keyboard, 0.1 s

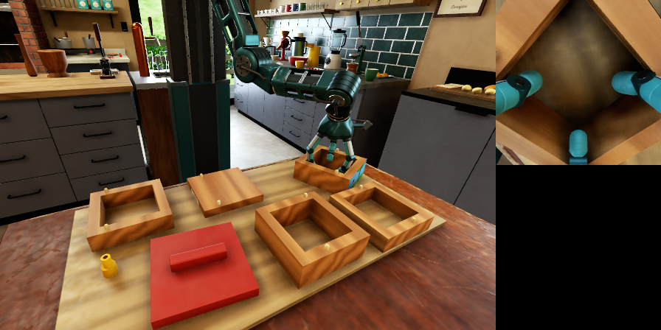R 251 340 643, 0 100 0, -40 0 -92, 71, tips 0 -45 153, 37 21 152, -38 22 152. Base. Camera 400, 1 48 88, 100 -3 0

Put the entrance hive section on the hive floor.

> f3 s1 z34 thumb 0 -6 0 index 7 4 0 middle -6 3 0
